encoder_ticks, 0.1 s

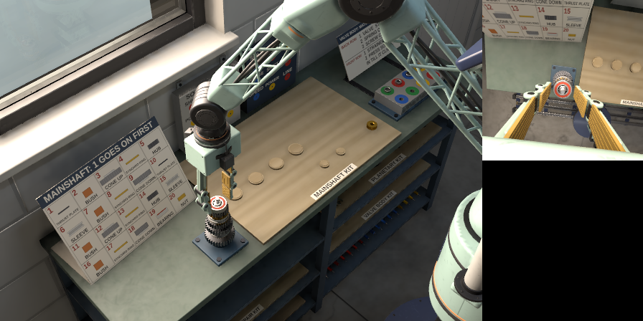R joints -39 36 106 0 37 39, 610 468 212, 0 0 -100, 0 -100 0, 64. Torso joints 153. Camera -238 1136 1531, 50 -45 -74, -68 -73 -2
1605,2463,3255,2048,2472,2493,64,153

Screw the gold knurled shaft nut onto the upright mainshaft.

1619,2430,3263,2048,2498,2455,64,153
